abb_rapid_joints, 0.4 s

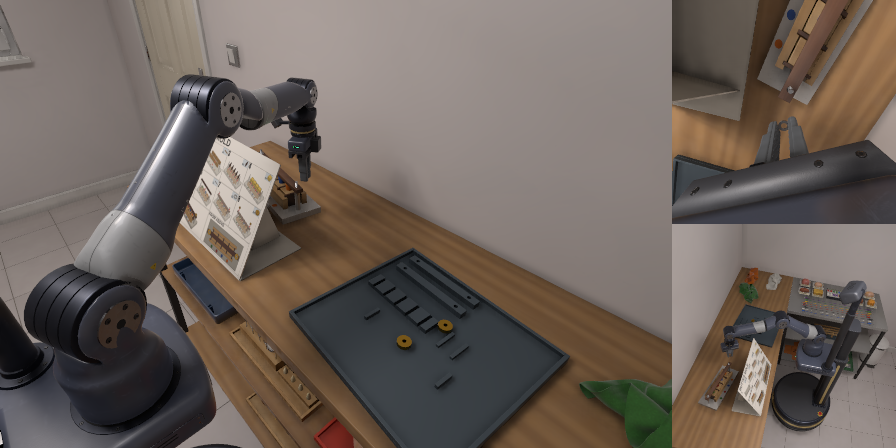R joints -25 63 33 0 84 81, 645 270 154, 0 0 -100, 83 55 0, 14. Torso joints 575. Base. Camera 70 -501 649, 55 61 -57, 74 -67 0
MoveAbsJ [-24.8,62.9,33.0,-0.3,83.9,81.1], vmax, fine, tool0;
g_MoveTo 14.5;
Set_torso [574.9];
Set_base [0.0,0.0,0.0];

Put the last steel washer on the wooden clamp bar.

MoveAbsJ [-28.4,68.3,25.6,-0.3,86.1,84.5], vmax, fine, tool0;
g_MoveTo 11.6;
Set_base [0.0,0.1,0.0];
